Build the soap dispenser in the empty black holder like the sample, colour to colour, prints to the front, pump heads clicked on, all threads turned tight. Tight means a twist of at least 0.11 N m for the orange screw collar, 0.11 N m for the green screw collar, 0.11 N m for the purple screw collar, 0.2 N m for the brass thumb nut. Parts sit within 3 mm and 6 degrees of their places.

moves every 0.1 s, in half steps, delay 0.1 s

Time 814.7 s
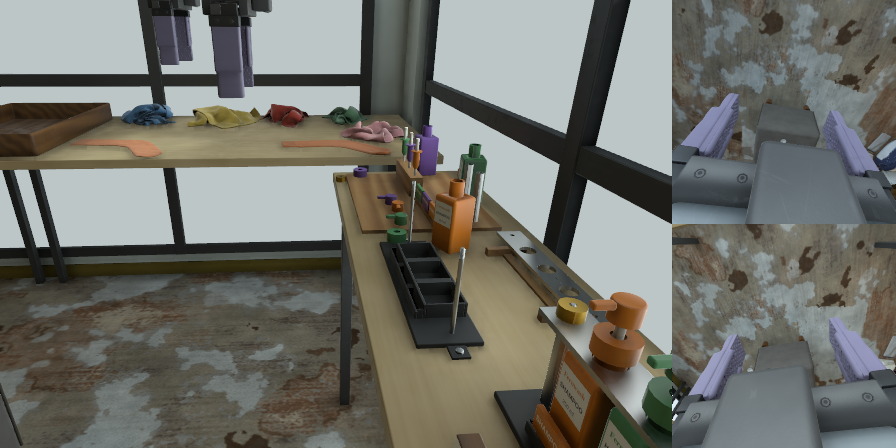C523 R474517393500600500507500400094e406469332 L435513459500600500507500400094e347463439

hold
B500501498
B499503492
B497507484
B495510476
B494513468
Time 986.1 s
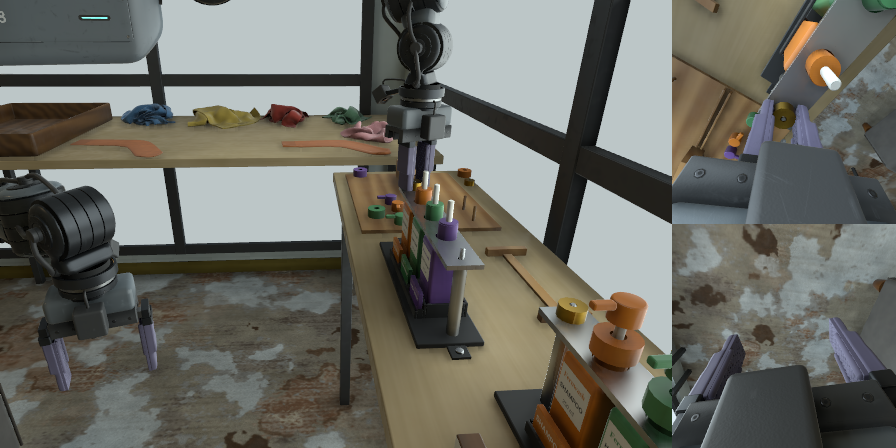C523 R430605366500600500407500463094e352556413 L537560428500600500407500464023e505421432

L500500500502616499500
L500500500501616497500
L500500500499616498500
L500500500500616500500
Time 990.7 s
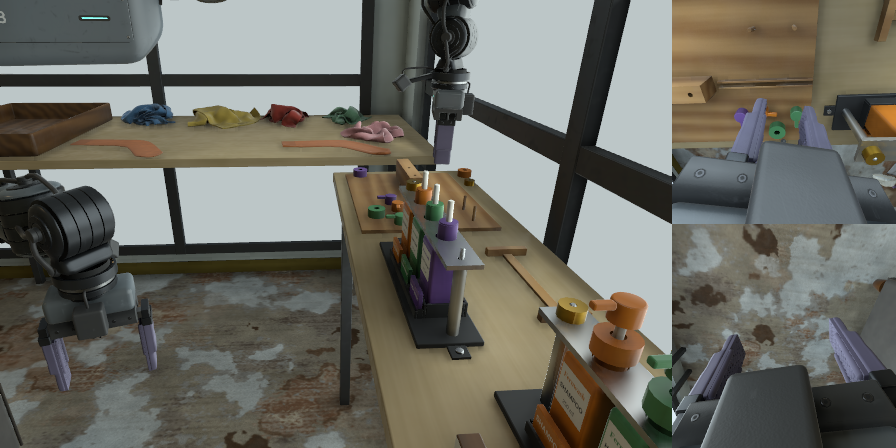C523 R430605366500600500407500463094e352556413 L557558463499600500488500401038e513456414

L554534598499466498500
L554534598499466498500e555518606
L554532598500466500500
L554532598502468499500
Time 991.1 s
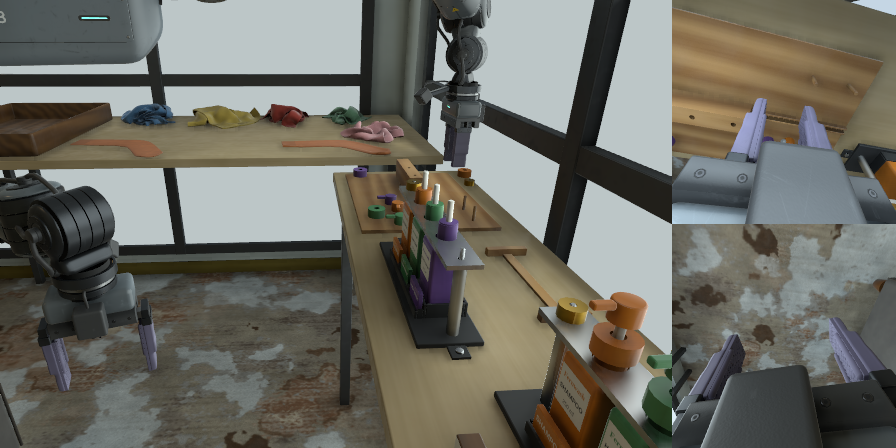C523 R430605366500600500407500463094e352556413 L569566485499600500514500401038e527462435

L554534598501468497500
L553534597499468498500
L551534593500468500500
L546534582502472499500
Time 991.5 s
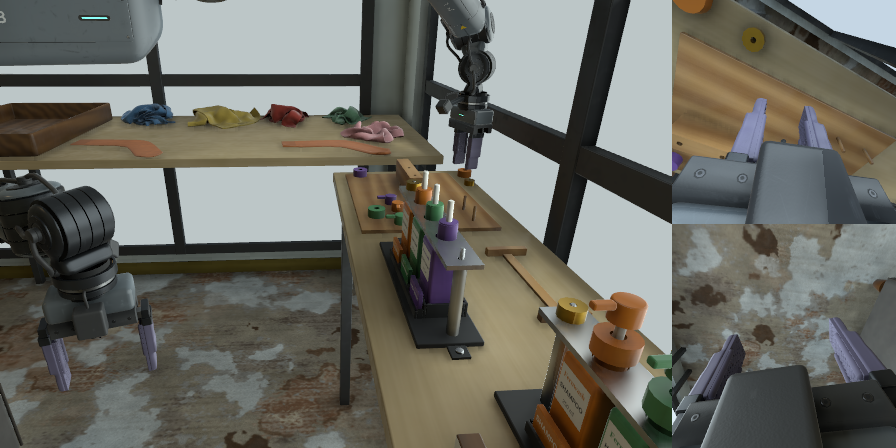C523 R430605366500600500407500463094e352556413 L581573506499600500538500408038e534468462

L530532556501480497500
L517526530499490498500
L509514509500496500500
hold
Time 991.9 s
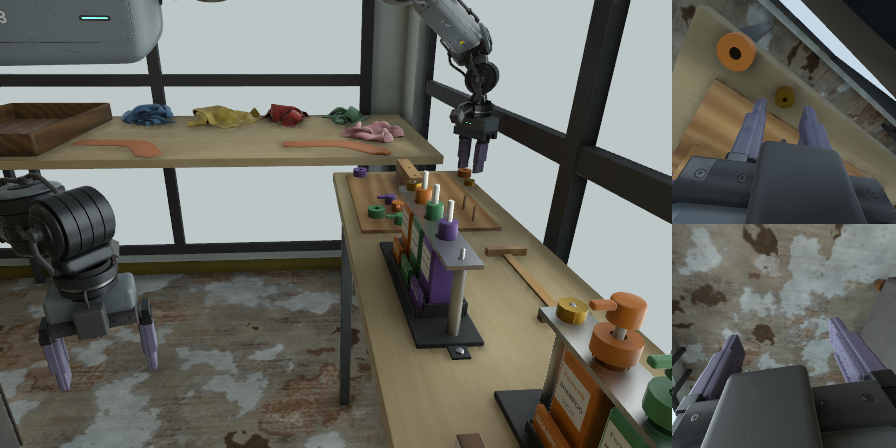C523 R430605366500600500407500463094e352556413 L589580520500600500553500415038e533475482

hold
hold
L499516498
L499532498
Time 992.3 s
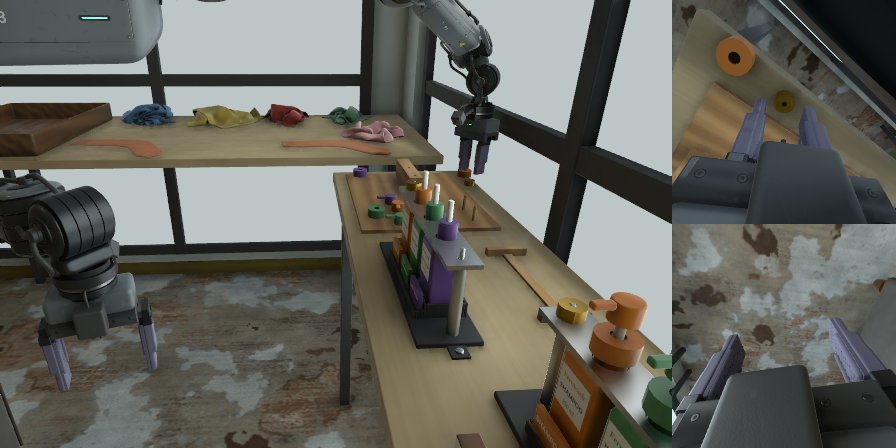C523 R430605366500600500407500463094e352556413 L589581520500600500553500415038e533475483

L498536501
L500534500
L500520500
L500506500
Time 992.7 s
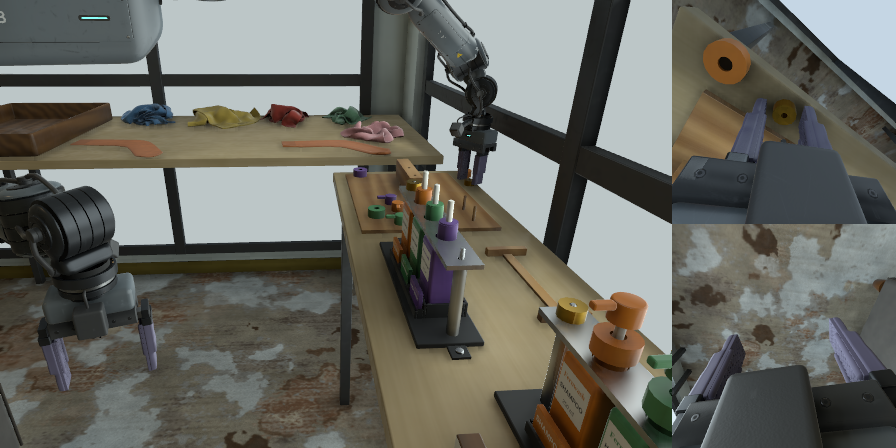C523 R430605366500600500407500463094e352556413 L589588520499600500553500415038e533478486

hold
hold
L500500500500500500479
hold
hold
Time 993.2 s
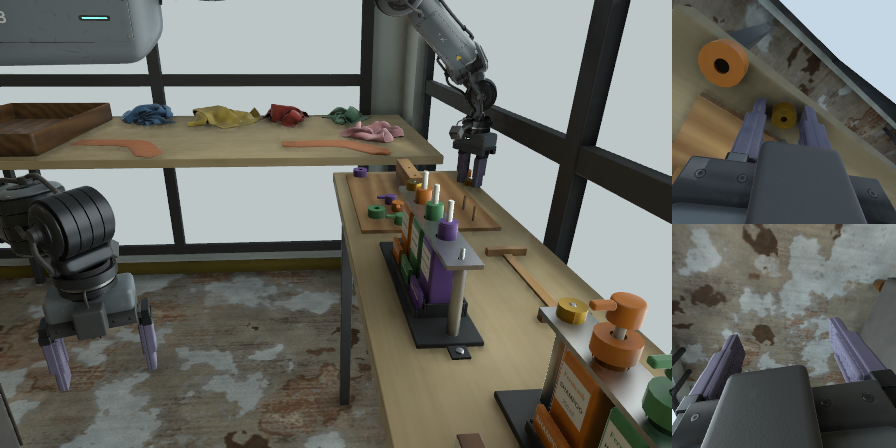C523 R430605366500600500407500463094e352556413 L589589520500600500553500415038e533479486

hold
hold
hold
L500496500
L499478498
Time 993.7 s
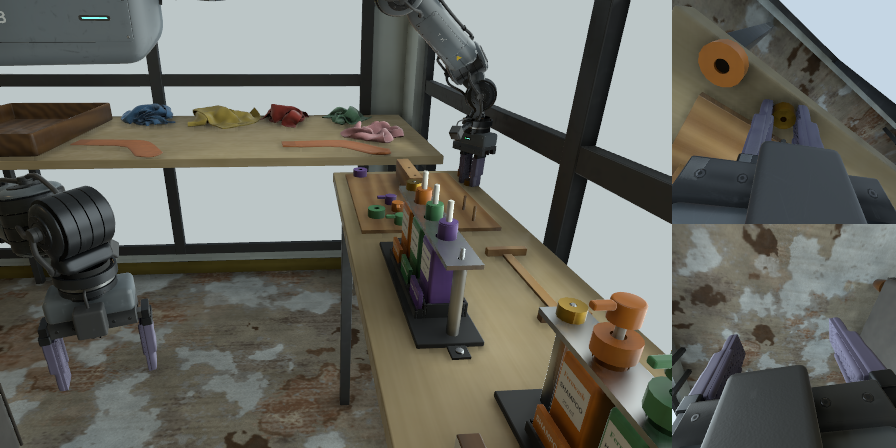C523 R430605366500600500407500463094e352556413 L589589520500600500553500415025e533479486

L498460492500494500500
L492452470500478500500
L486452445500460500500e506448428
L477458418500438500500
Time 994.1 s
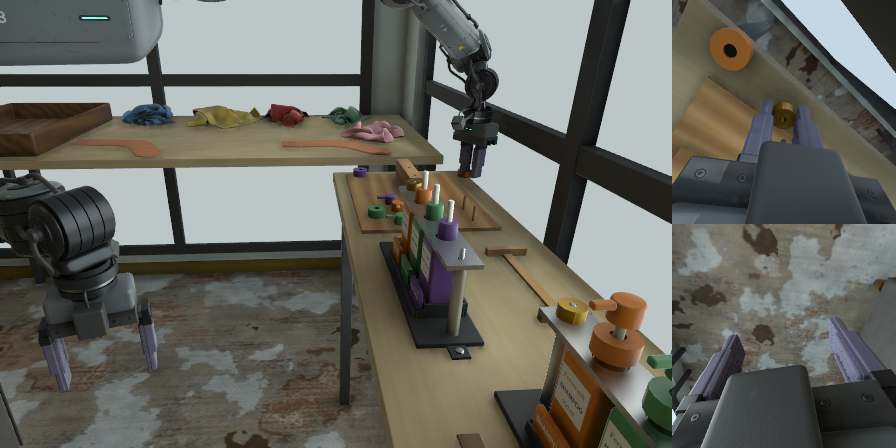C523 R430605366500600500407500463094e352556413 L588581517500600500560500420025e534474479

L470466399500424500500
L468468391501418502500
L468468391499416503500
L468468391498416501500e473426437
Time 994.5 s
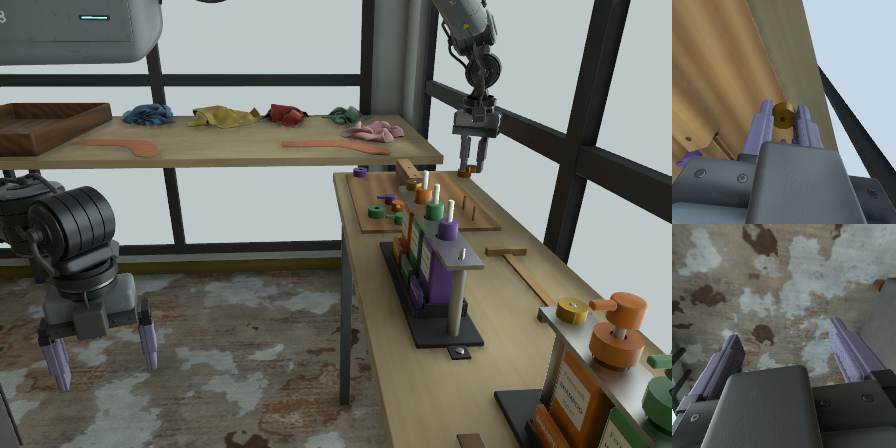C523 R430605366500600500407500463094e352556413 L582573496500600500593500462025e533459458

L468470391500416500500e467424447
L468470391501416502500
L468468391501416502500
L467468389500416500500
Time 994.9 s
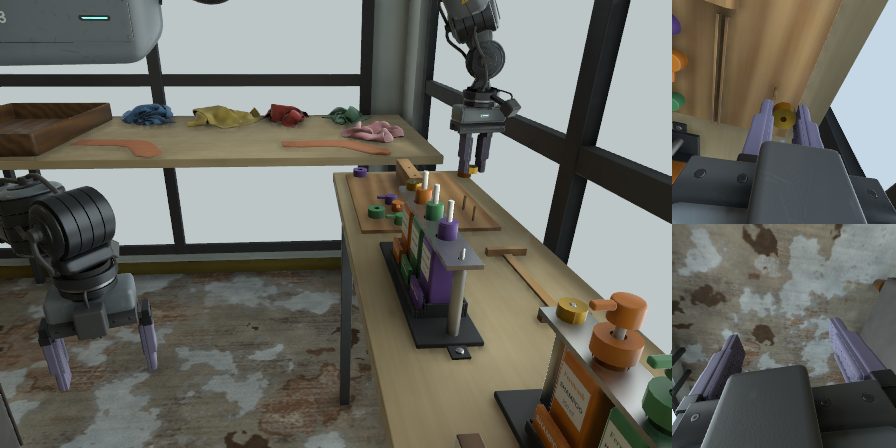C523 R430605366500600500407500463094e352556413 L574566472500600500597500526025e525443446

L467468389500416500500
L468468391500416500500e463446485
L470468390500416500500e466452495
L470468390498416501500
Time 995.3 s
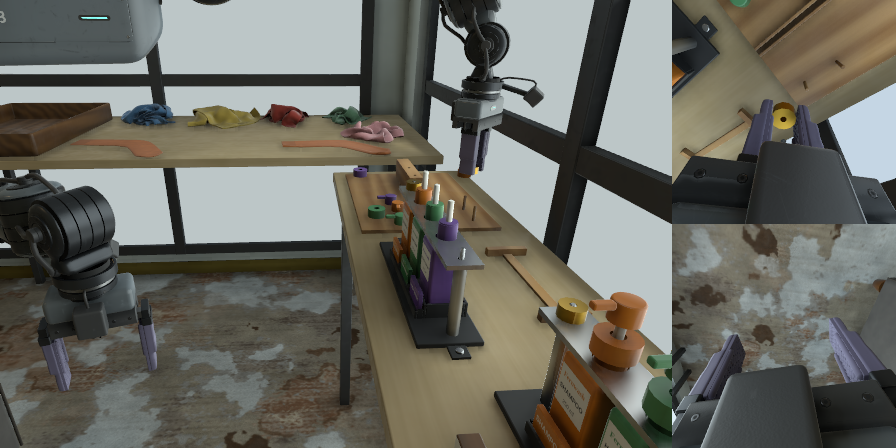C523 R430605366500600500407500463094e352556413 L567559448500600500561500579025e516430439

L469468393500416500500e467470479
L468468391500416500500e459480449
L470470390500416500500e451490433
L468470391498416501500e448496432
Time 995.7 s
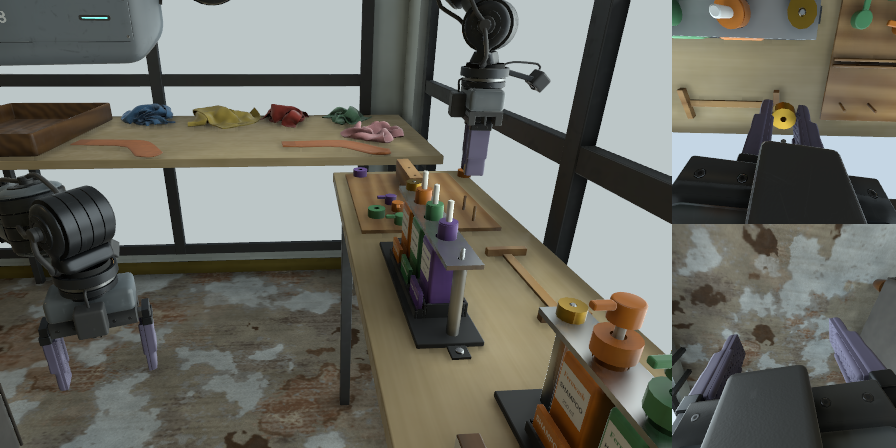C523 R430605366500600500407500463094e352556413 L559552423501600500501500600025e508423433

L468468391498414501500e447498435
L468468391501414502500e448502441
L468470391501414502500e451506446
L468472391498416501500e454510449
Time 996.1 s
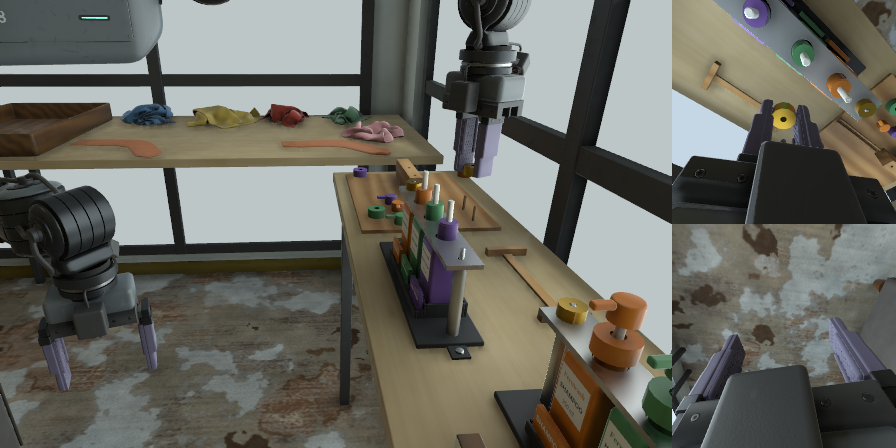C523 R430605366500600500407500463094e352556413 L552545399500600500440500580025e496422419

L469480393498418501500e461518453
L471510403500424500500e476538452
L476538416500432500500e484554450
L483546439500450500500e492554457
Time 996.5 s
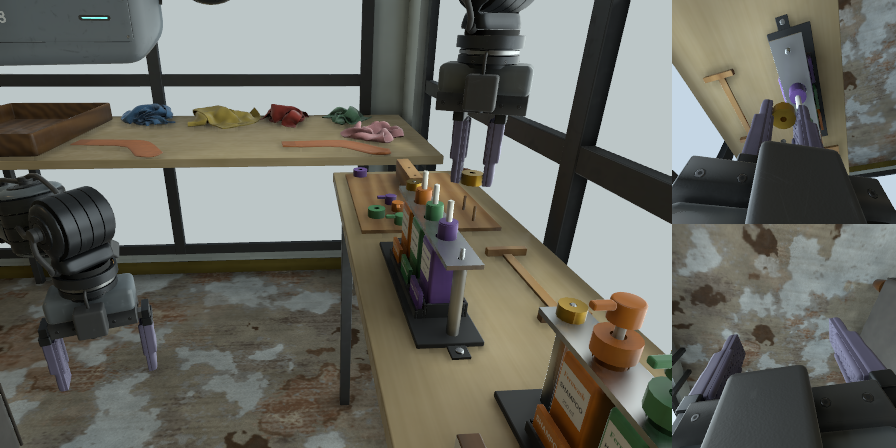C523 R430605366500600500407500463094e352556413 L545542376500600500405500531025e487427408

L489538461498468501500e495540471
L496522482497484499500e498520487
hold
L501500502500500500500
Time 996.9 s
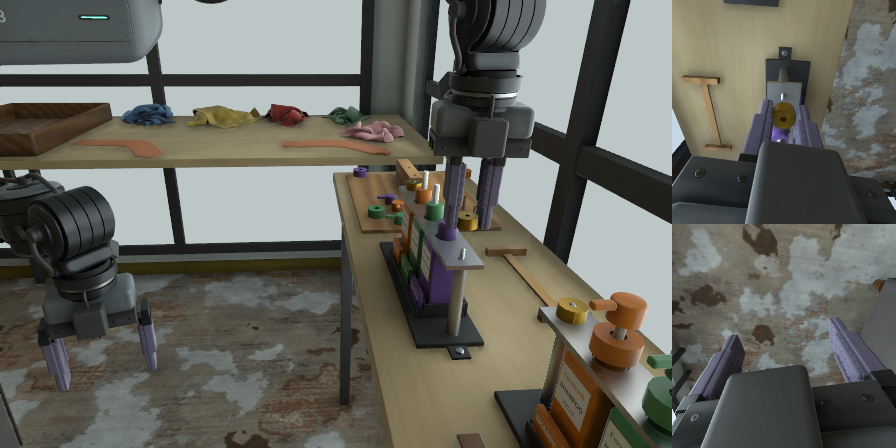C523 R430605366500600500407500463094e352556413 L542550366500600500400500505025e486436401

hold
L500502500500498500500
L500512500500486500500
L501524502500474500500e503518492
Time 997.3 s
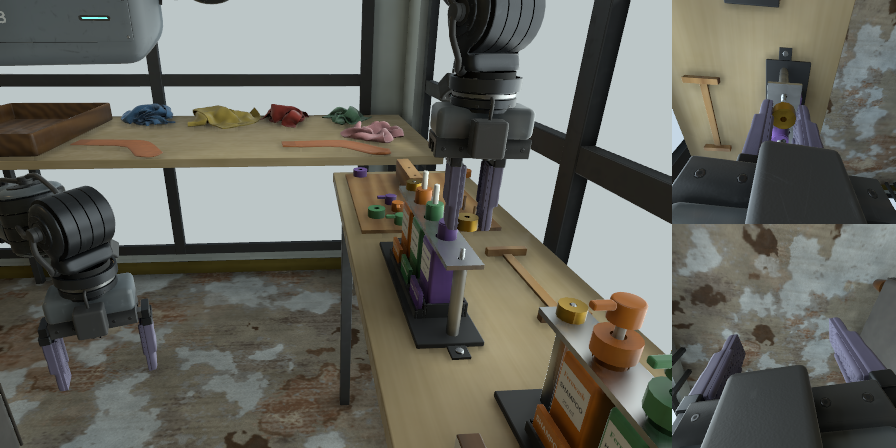C523 R430605366500600500407500463094e352556413 L542550366500600500400500504025e486436401

L503524501500474500500e502520490
L502518499500482500500e504516494
L500514500500490500500
L500510500
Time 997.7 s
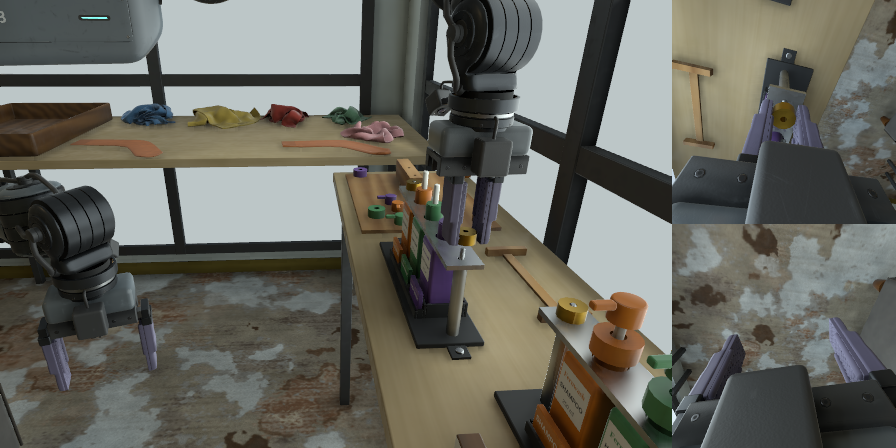C523 R430605366500600500407500463094e352556413 L542555366500600500401500487025e487440400

L500508500
L500508500
L500510500
L500510500
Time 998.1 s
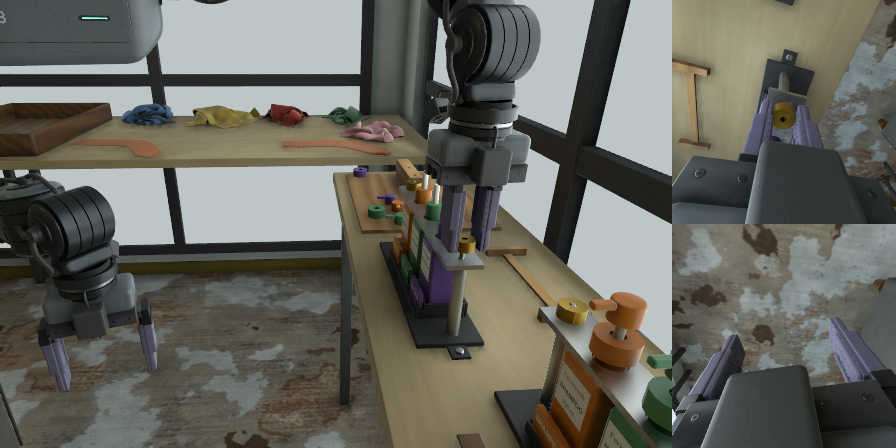C523 R430605366500600500407500463094e352556413 L542557366500600500401500485025e487441399

L500508500
L500506500
L500504500
hold
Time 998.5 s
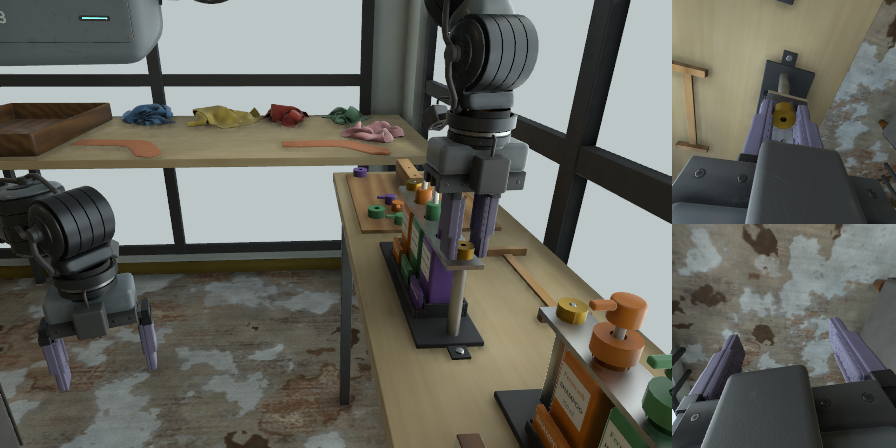C523 R430605366500600500407500463094e352556413 L542559366500600500401500485025e488443399

hold
L503502501500546500500
L503502501500594500500e471536470
L503502501500610500500e460556460
L503502501501614497500e461564462
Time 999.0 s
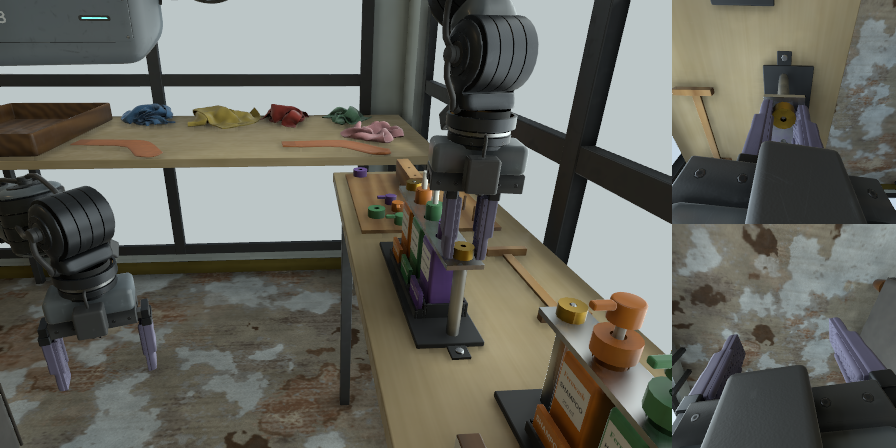C523 R430605366500600500407500463094e352556413 L542559366500600500402500520025e485446396

L503502501501614497500
L503502501500612500500
L503502501500612500500
L503502501499614498500
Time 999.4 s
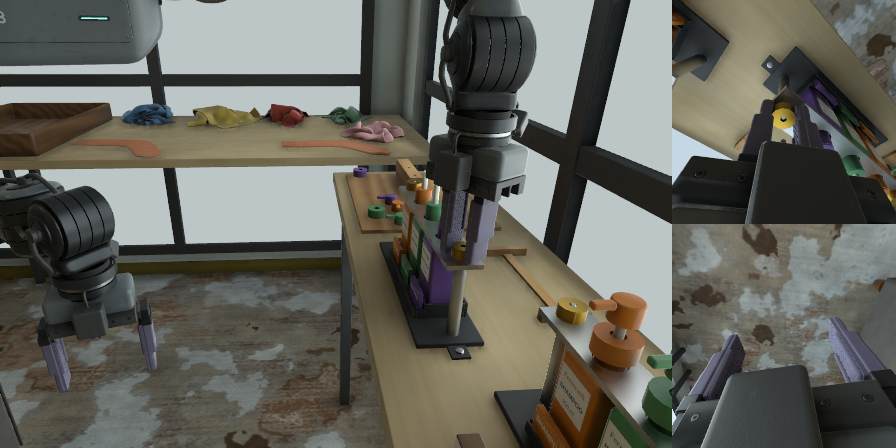C523 R430605366500600500407500463094e352556413 L542559366499600500451500587025e479457390

L503500501499614498500
L503500501499612498500
L503500501499612498500
L503500501499612498500e496510497
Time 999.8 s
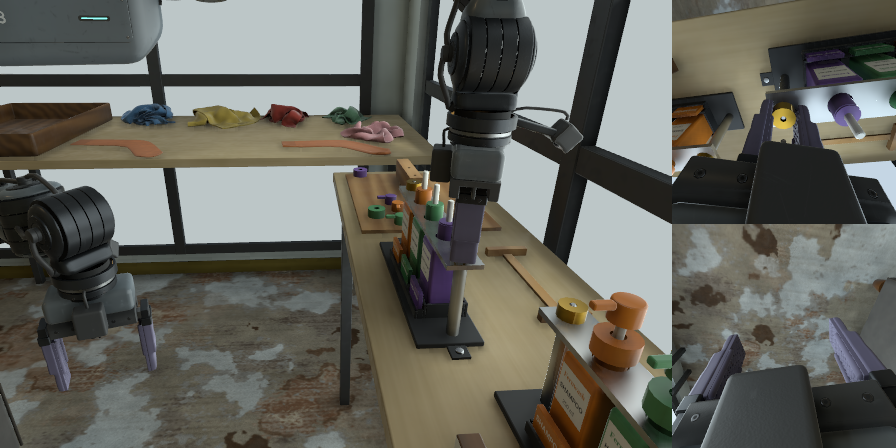C523 R430605366500600500407500463094e352556413 L542559366499600500535500594025e477463388

L503500501499612498500e500498500
L503500501500612500500e500500500
L503500501500612500500e500502500
L503500501499612498500e500500500
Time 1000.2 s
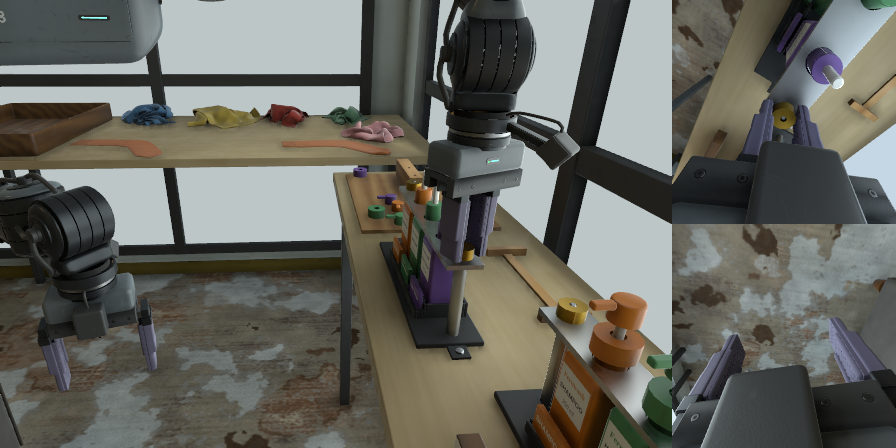C523 R430605366500600500407500463094e352556413 L542559366500600500594500535025e476465388

L503500501499612498500e500498500
L503500501500612500500e500500500
L503500501500612500500e500500500
L503500501500612500500e500500500
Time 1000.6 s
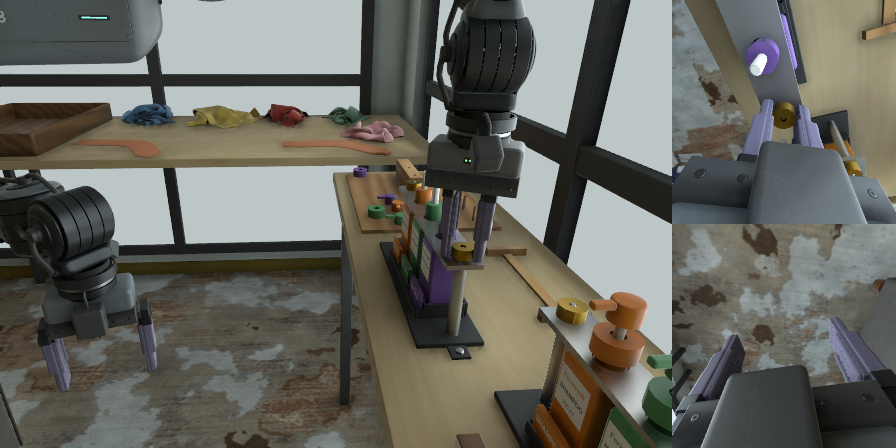C523 R430605366500600500407500463094e352556413 L542559366500600500588500452025e476465388

L503500501500612500500e500500500
L503500501499612498500e500500500
L503500501500612500500e500500500
L503500501500612500500e500500500
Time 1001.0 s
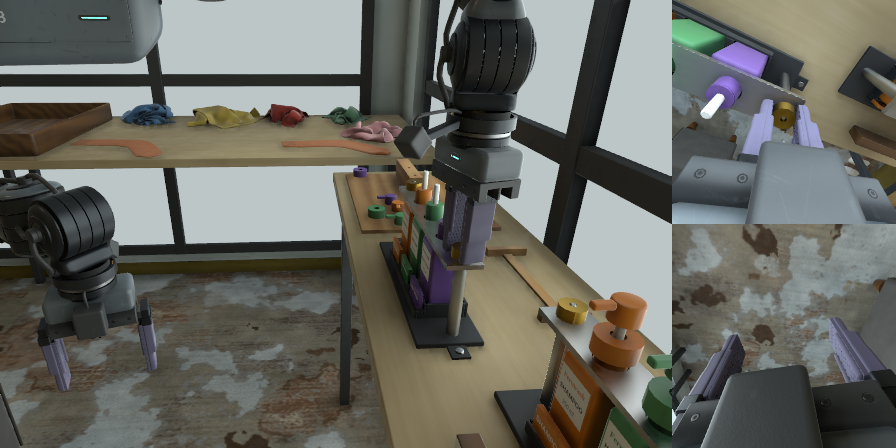C523 R430605366500600500407500463094e352556413 L542559366500600500520500402025e476465388

L503500501499612498500e497500499
L503500501500612500500e497502499
L503500501500612500500e500500500
L503500501500608500500
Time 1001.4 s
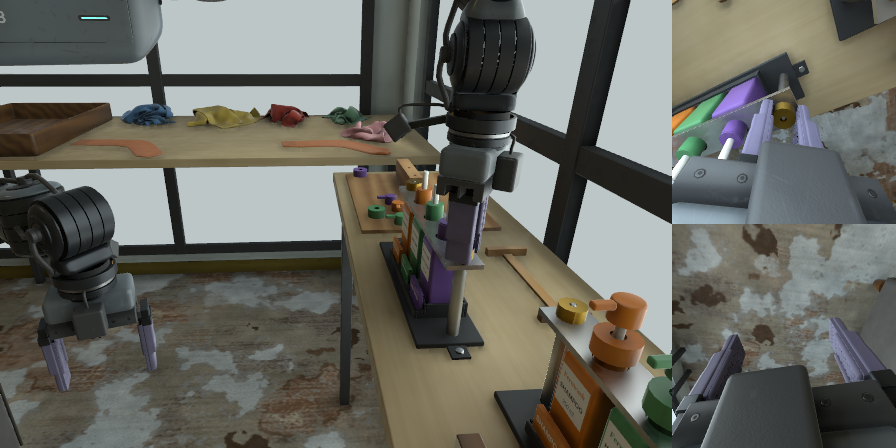C523 R430605366500600500407500463094e352556413 L542559366500600500439500421025e476465388

L503500501500586500500e496512497
L503500501500564500500
L503500501500554500500
L503500501499552498500e491534496
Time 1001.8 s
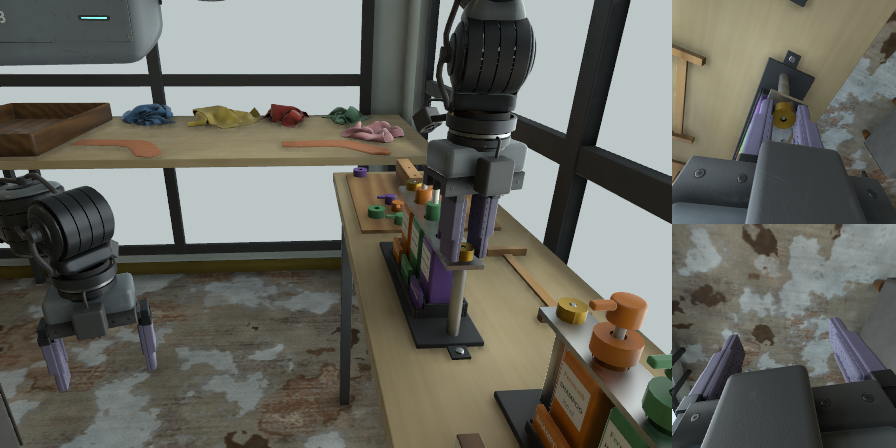C523 R430605366500600500407500463094e352556413 L542559366500600500403500476025e476467387

Re500500500 L503500501500536500500e491544496
hold
hold
hold
